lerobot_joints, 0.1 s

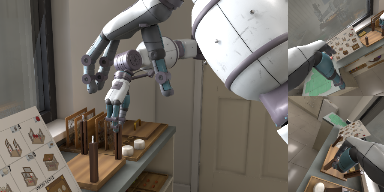R joints 123 37 -97 101 110 -48 -27, 693 39 148, 1 5 -100, 11 99 5, 4, tips 21 41 152, 24 75 155, 9 56 79. L joints 11 79 65 121 90 -103 19, 459 546 410, 0 1 -100, -100 2 0, 119, tips 21 14 152, 30 -130 154, 6 -130 154. Torso joints 428. Base. Camera 230 1171 543, 30 -93 -23, -95 -31 0
{"right_j1.pos": 122.5, "right_j2.pos": 36.9, "right_j3.pos": -96.7, "right_j4.pos": 101.4, "right_j5.pos": 109.7, "right_j6.pos": -48.3, "right_j7.pos": -26.8, "right_grip.pos": 3, "right_thumb_x.pos": 20.9, "right_thumb_y.pos": 41.2, "right_thumb_z.pos": 152.4, "right_index_x.pos": 23.7, "right_index_y.pos": 75.0, "right_index_z.pos": 154.7, "right_middle_x.pos": 8.8, "right_middle_y.pos": 55.8, "right_middle_z.pos": 79.0, "left_j1.pos": 11.0, "left_j2.pos": 78.6, "left_j3.pos": 65.3, "left_j4.pos": 120.6, "left_j5.pos": 90.2, "left_j6.pos": -102.5, "left_j7.pos": 19.5, "left_grip.pos": 100, "left_thumb_x.pos": 21.4, "left_thumb_y.pos": 13.5, "left_thumb_z.pos": 151.9, "left_index_x.pos": 29.9, "left_index_y.pos": -129.6, "left_index_z.pos": 153.6, "left_middle_x.pos": 5.8, "left_middle_y.pos": -130.1, "left_middle_z.pos": 154.5, "t1.pos": 428.4, "forward.pos": 0.0, "left.pos": 0.0, "turn_left.pos": 0.0}

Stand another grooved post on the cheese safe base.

{"right_j1.pos": 122.4, "right_j2.pos": 36.9, "right_j3.pos": -96.7, "right_j4.pos": 101.4, "right_j5.pos": 109.7, "right_j6.pos": -48.3, "right_j7.pos": -26.8, "right_grip.pos": 2, "right_thumb_x.pos": 20.9, "right_thumb_y.pos": 40.2, "right_thumb_z.pos": 152.4, "right_index_x.pos": 23.7, "right_index_y.pos": 75.0, "right_index_z.pos": 154.7, "right_middle_x.pos": 8.8, "right_middle_y.pos": 55.0, "right_middle_z.pos": 79.5, "left_j1.pos": 11.0, "left_j2.pos": 78.7, "left_j3.pos": 65.3, "left_j4.pos": 120.5, "left_j5.pos": 90.2, "left_j6.pos": -102.5, "left_j7.pos": 19.5, "left_grip.pos": 100, "left_thumb_x.pos": 21.4, "left_thumb_y.pos": 13.5, "left_thumb_z.pos": 151.9, "left_index_x.pos": 29.9, "left_index_y.pos": -129.6, "left_index_z.pos": 153.6, "left_middle_x.pos": 5.8, "left_middle_y.pos": -130.1, "left_middle_z.pos": 154.5, "t1.pos": 428.4, "forward.pos": 0.1, "left.pos": 0.1, "turn_left.pos": 0.0}
